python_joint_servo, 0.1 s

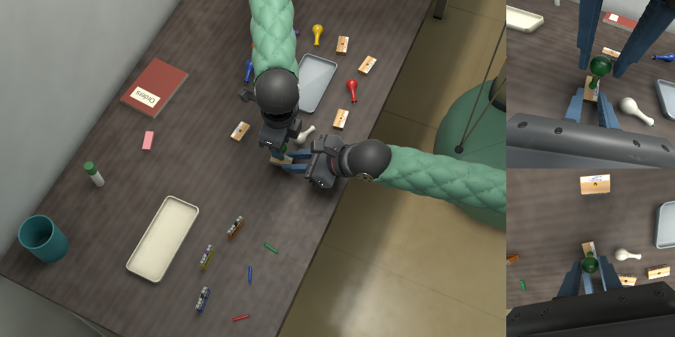R joints -24 105 21 109 101 -82 -65, 640 -604 855, 0 0 -100, -100 2 0, 34. L joints 85 -12 -95 77 -93 28 -2, 641 -580 799, 0 -84 -54, -100 0 0, 24. Torso joints 464. Camera 1245 -333 2022, -40 -23 -88, -37 93 -8
right.servo_j([-0.418, 1.825, 0.361, 1.901, 1.757, -1.425, -1.133])
right.gripper.move(0.034)
left.servo_j([1.484, -0.203, -1.655, 1.347, -1.620, 0.486, -0.033])
left.gripper.move(0.024)
torso.move(0.464)

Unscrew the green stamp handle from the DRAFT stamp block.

right.servo_j([-0.411, 1.836, 0.344, 1.900, 1.765, -1.415, -0.663])
left.gripper.move(0.001)
